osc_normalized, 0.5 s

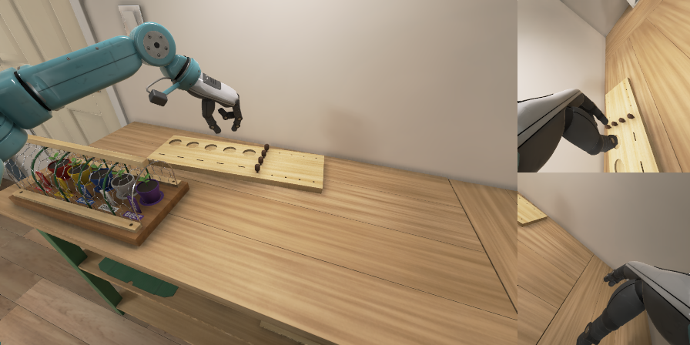R 502 -308 239, 0 0 -100, 100 0 0, 96, tips 15 -12 123, 21 106 124, 4 106 125. L 615 343 174, 24 11 -96, -60 80 -6, 14, tips 15 -26 124, 15 -66 126, 6 -43 74. Base. Head 27 37. Camera 207 40 417, 70 37 -61, 46 -89 0

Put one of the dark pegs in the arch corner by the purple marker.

[0.000, 0.000, 0.000, 0.000, 0.000, 0.000, -1.00, 0.000, 0.000, 0.000, 0.000, 0.000, 0.000, 0.000, 0.000, 0.000, 0.244, -0.306, -0.285, 0.080, -0.051, -0.407, 0.70, 0.000, 0.000, 0.000, 0.000, 0.000, 0.000, 0.000, 0.000, 0.000, 0.000, 0.000, 0.000, 0.000, 0.000]
